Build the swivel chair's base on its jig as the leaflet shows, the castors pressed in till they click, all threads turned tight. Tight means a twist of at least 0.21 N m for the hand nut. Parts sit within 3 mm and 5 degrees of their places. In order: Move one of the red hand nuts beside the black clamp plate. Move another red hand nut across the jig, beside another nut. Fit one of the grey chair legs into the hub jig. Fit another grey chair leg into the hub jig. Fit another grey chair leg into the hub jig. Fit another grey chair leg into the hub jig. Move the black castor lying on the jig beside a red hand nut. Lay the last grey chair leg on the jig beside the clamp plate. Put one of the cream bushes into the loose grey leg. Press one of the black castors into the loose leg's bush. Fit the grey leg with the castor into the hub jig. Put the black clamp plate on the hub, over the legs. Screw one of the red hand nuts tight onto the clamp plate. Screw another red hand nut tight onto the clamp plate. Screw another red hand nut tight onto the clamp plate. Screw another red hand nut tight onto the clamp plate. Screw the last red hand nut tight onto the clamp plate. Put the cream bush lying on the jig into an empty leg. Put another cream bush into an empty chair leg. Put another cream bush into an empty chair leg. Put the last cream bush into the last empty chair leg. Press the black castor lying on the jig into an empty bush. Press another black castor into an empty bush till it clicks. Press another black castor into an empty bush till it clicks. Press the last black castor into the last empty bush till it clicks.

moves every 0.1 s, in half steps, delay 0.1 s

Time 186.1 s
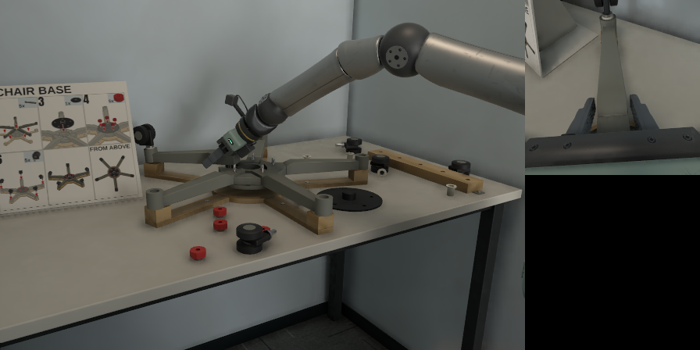C518 R469594567433568530539499592050e568518492

hold
hold
R500502500500500500460
R498502499500500500460
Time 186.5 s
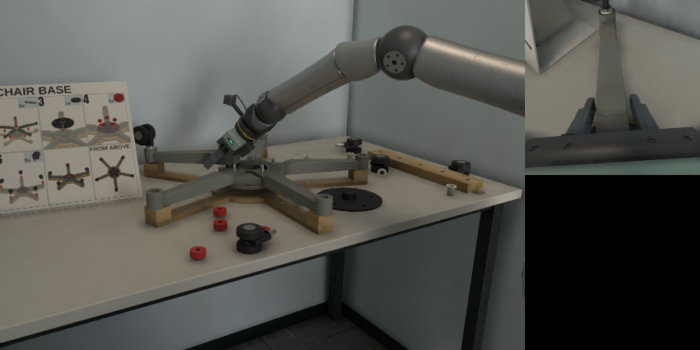C518 R469594567434569530540499592042e568519491

R500500500500500500460
R500500500500500500490
R500500500500500500490
R500500500500500500490
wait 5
R500498500502500501500
R500496500502500504500
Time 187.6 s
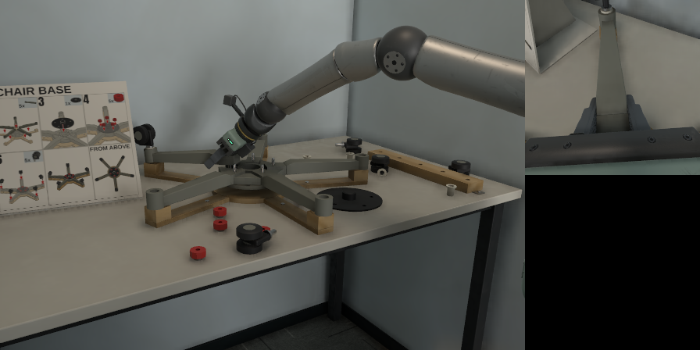C518 R469595567434569530540499592036e568518491

R499494502503500508500
R499492502505500510500
R499490502505500510500
R499490502505500510500
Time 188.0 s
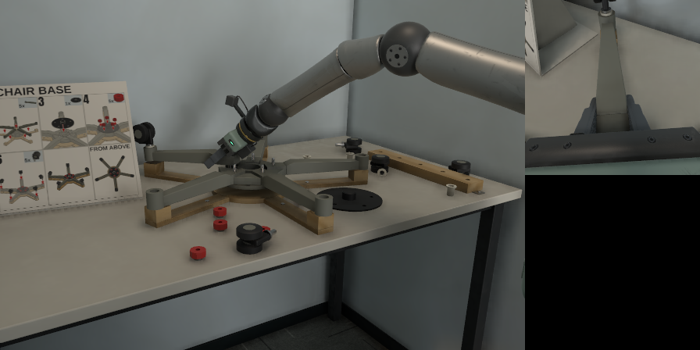C518 R469594567430565531540498592036e570516494

R499490502503500508500
R497492500502500507500
hold
R499494502502500504500
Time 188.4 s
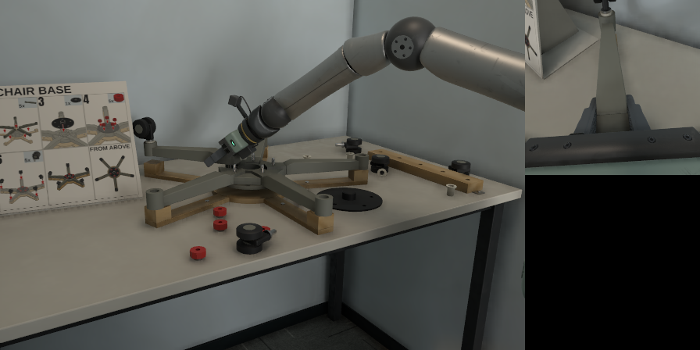C518 R469593567428562532540499592036e573514497

hold
hold
hold
R496500499502500504500
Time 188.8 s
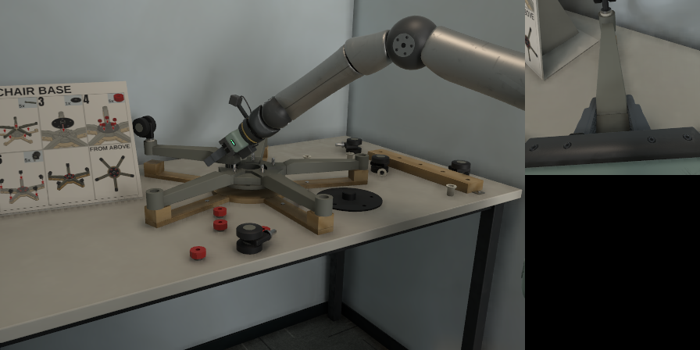C518 R469593567428561532540498592036e573514497

R494500500
R497500500
R498498499
R500498503
